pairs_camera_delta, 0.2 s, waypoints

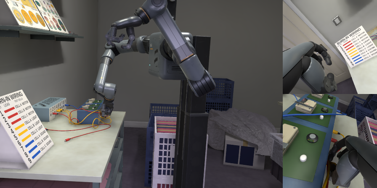R -248 148 1887, -34 94 6, 18 0 98, 0, tips 12 39 107, 25 59 110, 6 45 63, -14 43 57. L -91 -174 1123, -24 96 13, 97 22 14, 10, tips 18 -28 107, 26 -65 109, 6 -44 75, -13 -40 67. Base. Camera 1307, 4 -99 -16

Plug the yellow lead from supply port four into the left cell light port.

R: position x=-8 y=+0 z=-7 rotation rx=-0.2 ry=-0.8 rz=+0.2 thumb thumb_x=+9 thumb_y=+18 thumb_z=-12 index index_x=-2 index_y=-23 index_z=-15 middle middle_x=+0 middle_y=+0 middle_z=+0 ring ring_x=+0 ring_y=+0 ring_z=+0 | L: position x=-2 y=+2 z=-2 rotation rx=+0.1 ry=+0.0 rz=-0.1 grip=+1 thumb thumb_x=+0 thumb_y=+0 thumb_z=-1 index index_x=+0 index_y=-1 index_z=+0 middle middle_x=+0 middle_y=+0 middle_z=+0 ring ring_x=+0 ring_y=-1 ring_z=+0 | base forward=+0 left=+0 turn_left=+0.0
